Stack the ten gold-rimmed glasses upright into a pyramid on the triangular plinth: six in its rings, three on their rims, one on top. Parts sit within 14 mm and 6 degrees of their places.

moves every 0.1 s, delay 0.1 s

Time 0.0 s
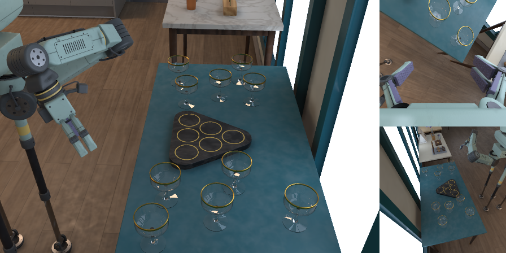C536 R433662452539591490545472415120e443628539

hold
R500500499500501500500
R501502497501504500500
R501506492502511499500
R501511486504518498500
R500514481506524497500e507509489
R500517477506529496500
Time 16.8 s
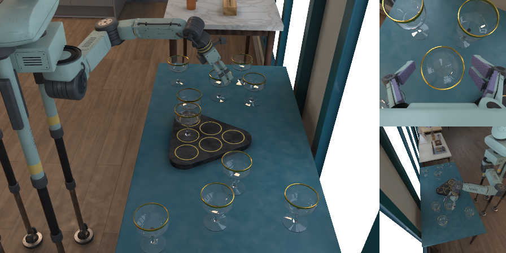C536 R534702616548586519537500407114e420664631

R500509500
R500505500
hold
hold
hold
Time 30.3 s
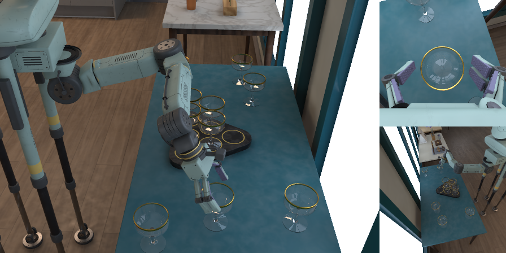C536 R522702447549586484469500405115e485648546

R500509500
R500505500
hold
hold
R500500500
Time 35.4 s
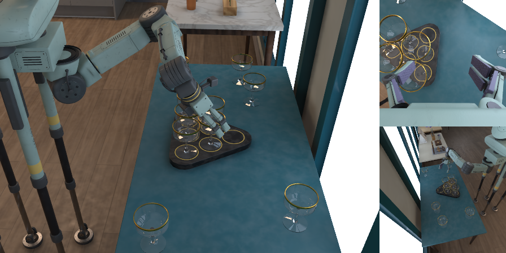C536 R520680501544585527552501415114e474631572

R538501465500519498500e510510481
R537501466500520498500e513519482
R536502467500519498500e514525483
R536503467499519498500
R536504467499519498500
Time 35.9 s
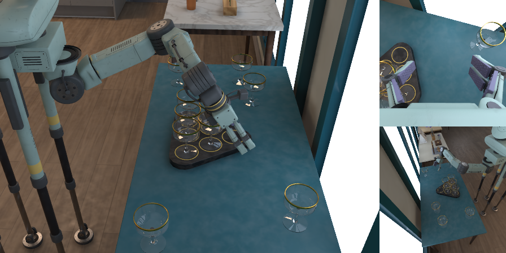C536 R541680482552585511520501402114e481639561

R537504466500519498500
R537506466500519498500
R539507464499519498500
R540509463499518498500
R539511463499517497500
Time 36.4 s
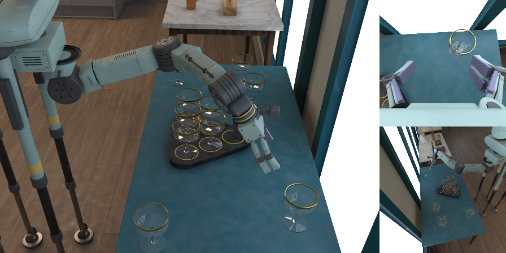C536 R561682465554584493486500401114e485647547

R538515464499516498500
R535517469499513498500
R526520476499510498500
R515521485499506498500
R507513494
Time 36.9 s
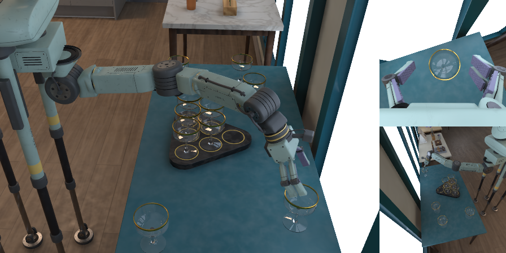C536 R579690448551583478462500408114e485656524

R503505498500501499500
hold
hold
R500515500e501503506
R500528500
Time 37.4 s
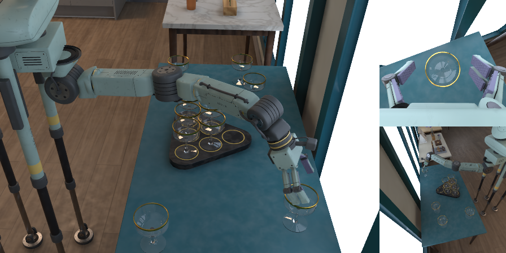C536 R580693446552583477459500409114e485658522

R500527500
R500519500499500500472
R500512500
R500510501500500500500
hold
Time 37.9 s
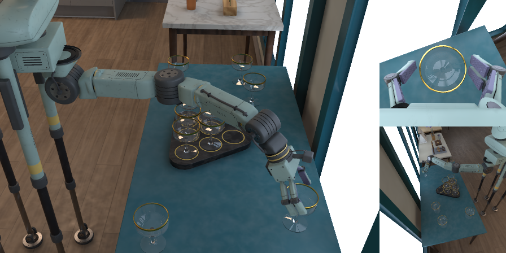C536 R580704446552582477459500409108e486663525

R500501500
hold
hold
hold
R500499500500500500495
hold
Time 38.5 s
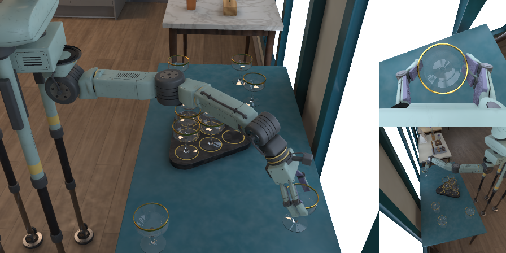C536 R580706446552582477459500409090e486664525

R500499499
hold
hold
hold
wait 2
R497492508
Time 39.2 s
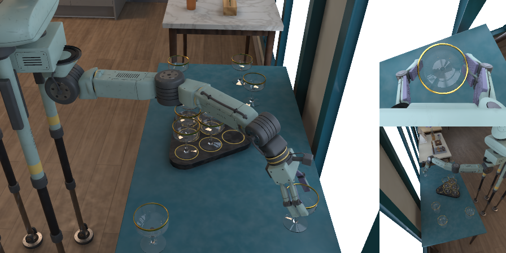C536 R581706446552582477459500409090e486664525

R493485517500499500500
R489482531500497500500
R485484541500495500500e503488551
R482487548500493501500e499486556
R481489551500492501500
